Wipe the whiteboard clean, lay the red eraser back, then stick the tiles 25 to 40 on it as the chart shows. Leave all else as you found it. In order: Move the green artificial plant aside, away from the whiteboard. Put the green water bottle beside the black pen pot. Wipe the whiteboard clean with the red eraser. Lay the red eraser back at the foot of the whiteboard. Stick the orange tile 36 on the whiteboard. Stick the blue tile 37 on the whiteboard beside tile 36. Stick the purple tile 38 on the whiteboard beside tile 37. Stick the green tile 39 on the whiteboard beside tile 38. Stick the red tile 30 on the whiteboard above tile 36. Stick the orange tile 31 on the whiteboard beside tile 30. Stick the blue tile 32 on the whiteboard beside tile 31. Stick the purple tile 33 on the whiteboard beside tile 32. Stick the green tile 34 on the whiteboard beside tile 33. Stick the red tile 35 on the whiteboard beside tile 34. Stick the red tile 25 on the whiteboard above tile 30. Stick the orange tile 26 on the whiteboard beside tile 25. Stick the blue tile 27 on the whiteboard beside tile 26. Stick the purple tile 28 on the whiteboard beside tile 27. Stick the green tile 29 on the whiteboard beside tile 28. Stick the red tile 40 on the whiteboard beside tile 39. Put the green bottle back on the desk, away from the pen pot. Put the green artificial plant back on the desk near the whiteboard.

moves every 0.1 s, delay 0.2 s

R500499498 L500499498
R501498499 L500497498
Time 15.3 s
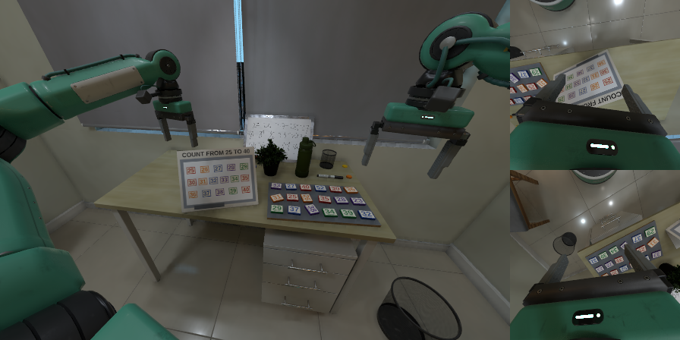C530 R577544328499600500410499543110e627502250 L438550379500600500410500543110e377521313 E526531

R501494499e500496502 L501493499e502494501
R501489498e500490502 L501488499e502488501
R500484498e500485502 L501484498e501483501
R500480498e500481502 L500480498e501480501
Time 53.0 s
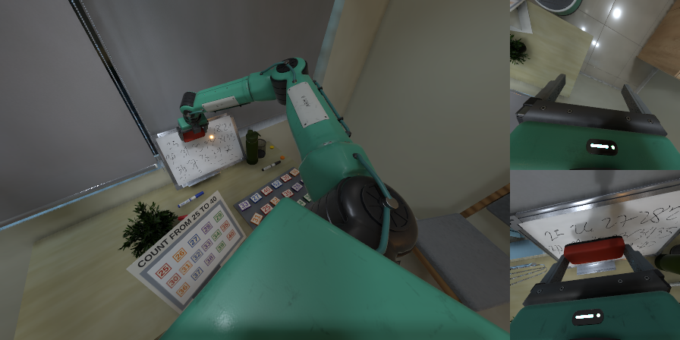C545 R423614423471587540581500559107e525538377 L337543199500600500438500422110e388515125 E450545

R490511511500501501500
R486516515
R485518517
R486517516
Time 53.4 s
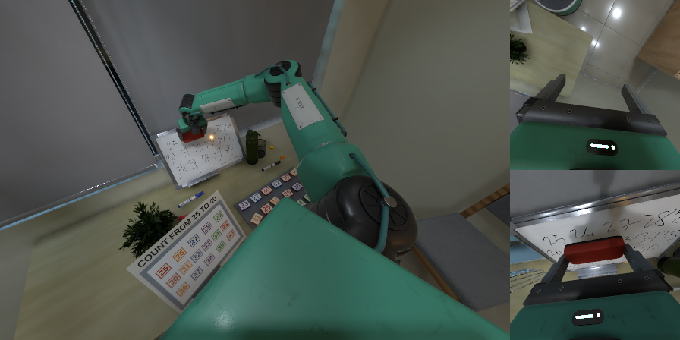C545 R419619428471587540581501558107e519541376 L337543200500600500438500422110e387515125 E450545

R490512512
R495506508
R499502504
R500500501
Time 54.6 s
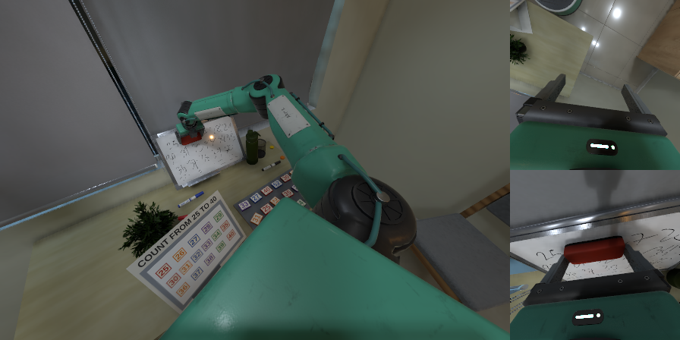C545 R414628432470586540580501559107e511548375 L337543200500600500438500422110e388515125 E450545

R514541482
R516546479
R516548478
R517547480
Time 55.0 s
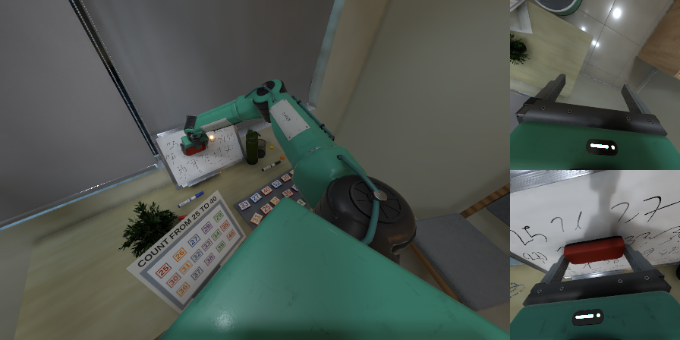C545 R420645425470587540580500560107e514553376 L337543200500600500438500422110e387515126 E450545

R518544483
R521535492
R525521504
R531511516
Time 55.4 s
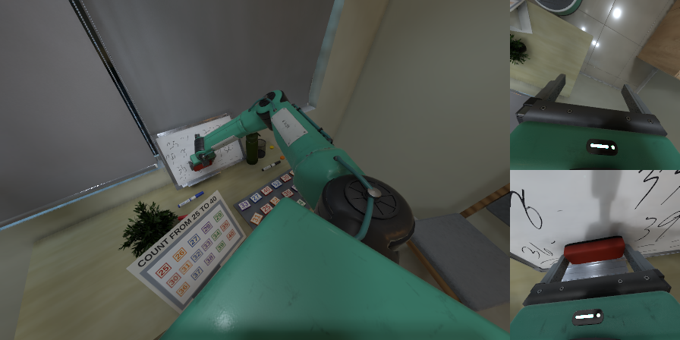C545 R427663418470587540580500560107e517561377 L337543200500600500438500422110e387515126 E450545

R536505524
R539503527
R539503528
R539502528
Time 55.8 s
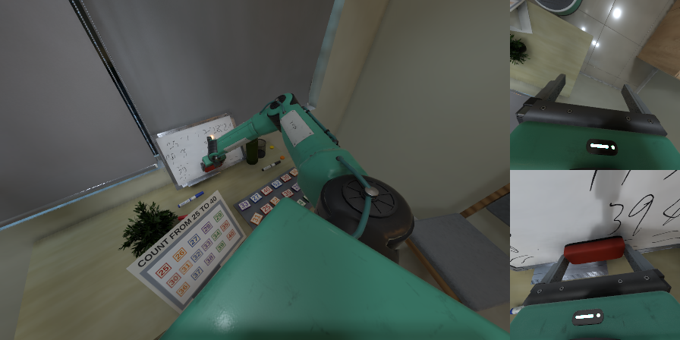C545 R442666426470587540580500560107e528562378 L337543200500600500438500422110e387515126 E450545

R539502528
R534502525
R527501520
R518501515
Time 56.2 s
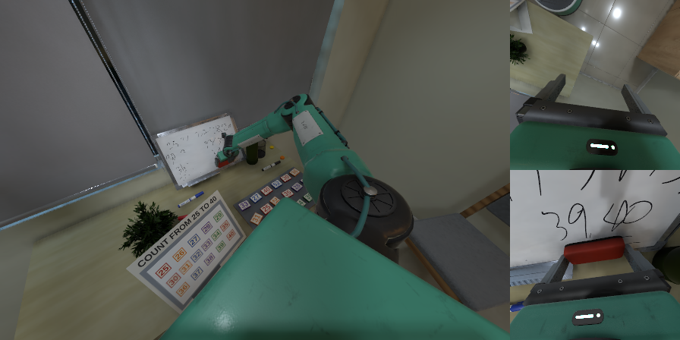C545 R457667437470587540580500560107e539563379 L337543200500600500438500422110e387515126 E450545

R511500509
R497497502
R478492492
R463485486
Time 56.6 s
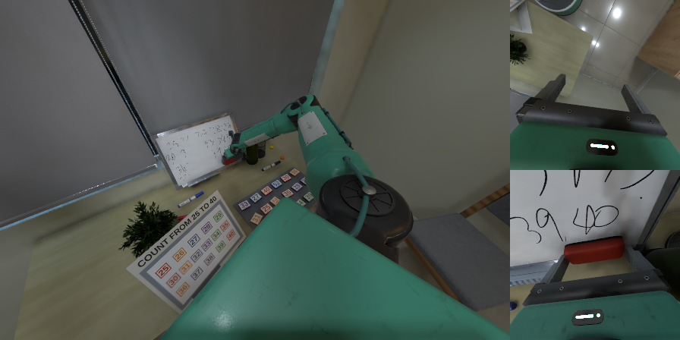C545 R462667440470587540580500560107e541563379 L337543200500600500438500422110e387515126 E450545

R457481484
R461477489
R472471501
R481464513
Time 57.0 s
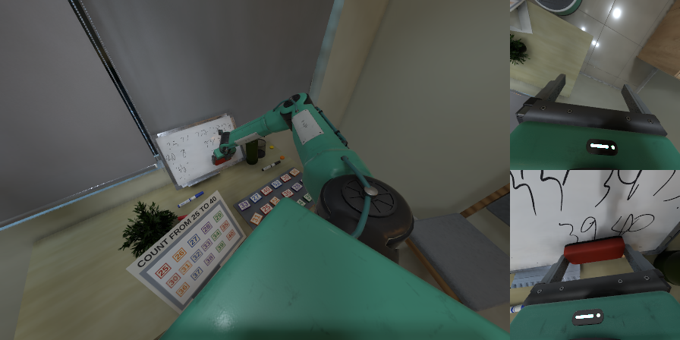C545 R447660433470587540580500560107e534561379 L337543200500600500438500422110e387515126 E450545

R485458519
R486455522
R486454522
R487456522
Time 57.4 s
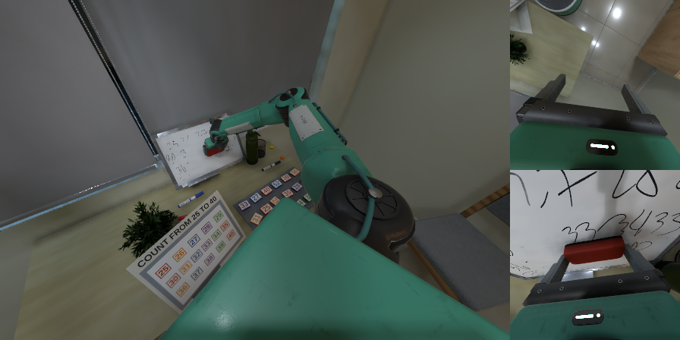C545 R439644440470587540580500560107e531556379 L337543200500600500438500422110e387515125 E450545

R490458522
R499467523
R512480522
R525491524
